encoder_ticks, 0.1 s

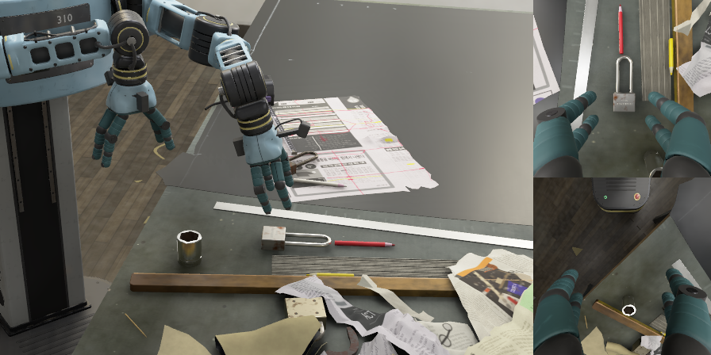R joints 100 12 -86 81 98 -98 -21, 475 5 169, 0 0 -100, 0 100 0, 112, tips 19 -66 131, 19 66 131, -19 66 131, -19 -66 131. L joints 87 11 -75 40 -120 93 -13, 669 193 107, 19 23 -96, 77 -63 0, 67, tips 19 42 131, 19 -42 131, -19 -42 131, -19 42 131. Torso joints 609. Camera 1807 -663 889, -71 52 -47, 58 81 2
3182,2188,1074,2969,3166,935,1815,112,19,-66,131,19,66,131,-19,66,131,-19,-66,131,3038,2169,1191,2498,686,3106,1901,67,19,42,131,19,-42,131,-19,-42,131,-19,42,131,609

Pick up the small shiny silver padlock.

3180,2188,1075,2969,3164,935,1815,112,19,-66,131,19,66,131,-19,66,131,-19,-66,131,3035,2168,1197,2499,680,3106,1901,67,19,42,131,19,-42,131,-19,-42,131,-19,42,131,586
